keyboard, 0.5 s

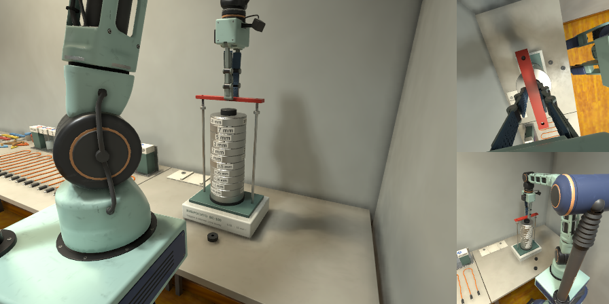R 11 54 737, -1 100 0, -43 0 -90, 27. Base. Camera 465, 0 31 95, 100 -2 0

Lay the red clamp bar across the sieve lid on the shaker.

> f16 w1 x12
